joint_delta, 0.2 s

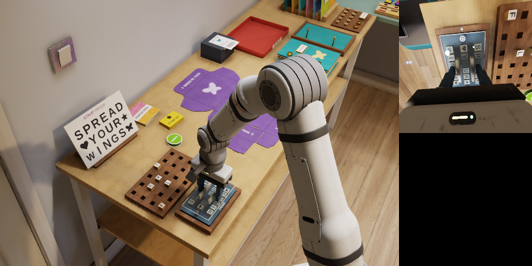R joints 26 29 121 1 30 -116, 462 -195 59, 1 0 -100, 100 -1 1, 50. Torso joints 478. Base. Camera 99 466 993, 38 -63 -68, -84 -54 2

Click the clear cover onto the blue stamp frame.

R500500501500499500504 B500500500
